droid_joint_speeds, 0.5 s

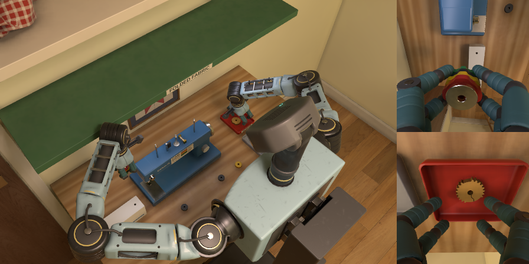R joints 72 49 -104 77 69 -70 37, 506 -374 46, 1 -28 -96, 100 1 1, 55, tips 19 -35 131, 19 36 131, -19 28 130, -19 -28 130. L joints 107 58 -104 108 -85 85 -131, 480 245 296, 9 0 -100, -100 0 -9, 23, tips 19 20 130, 19 -19 130, -19 -17 130, -19 17 130. Torso joints 769. Base. Camera -141 444 1349, 44 -38 -81, -65 -76 0

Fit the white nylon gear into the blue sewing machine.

[-0.05, 0.59, -0.14, 0.94, -0.35, -0.04, 0.45, 0.53, 0.000, 0.000, 0.000, 0.000, 0.000, 0.000, 0.000, 0.003, 0.000, 0.000, -0.004, 0.001, 0.00, -0.01, 0.00, -0.01, 0.00, 0.00, -0.01, 0.93, 0.000, 0.000, 0.000, 0.000, 0.000, 0.000, 0.000, 0.000, 0.000, 0.000, 0.000, 0.000, 0.001, 0.000, 0.000, 0.000]
